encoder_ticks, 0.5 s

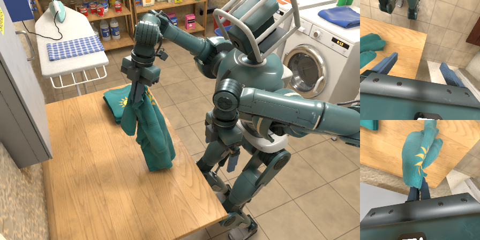R joints 125 10 -89 74 -72 100 -148, 474 -1 389, 27 0 -96, -54 83 -15, 5. L joints -9 127 38 119 -46 91 -135, 320 267 322, 0 0 -100, 0 100 0, 110. Torso joints 342. Base. Camera 641 690 928, -31 -67 -68, -91 42 0
3475,2158,1041,2885,1226,3187,362,5,1944,3496,2476,3397,1525,3088,510,110,342,0,0,2048

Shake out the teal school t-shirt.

3473,2160,1037,2893,1225,3182,367,0,1941,3492,2473,3405,1518,3081,514,110,394,0,0,2048
